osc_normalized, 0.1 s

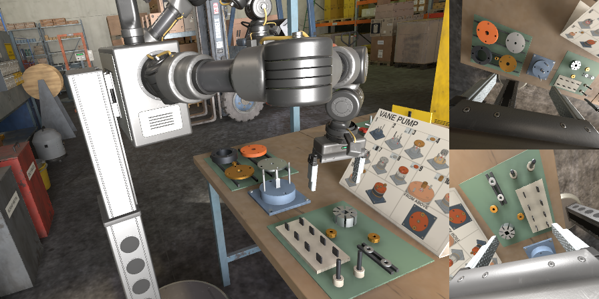R 372 -502 192, -1 11 -99, -97 25 3, 110. L 451 -79 420, 0 0 -100, 0 -100 0, 110. Base. Camera -148 -1005 575, 39 85 -37, 89 -45 -11

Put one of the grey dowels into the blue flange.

[0.010, -0.017, 0.016, -0.031, -0.004, 0.042, -1.00, 0.000, 0.000, 0.000, 0.000, 0.000, 0.000, -1.00, 0.000, 0.000, 0.000]
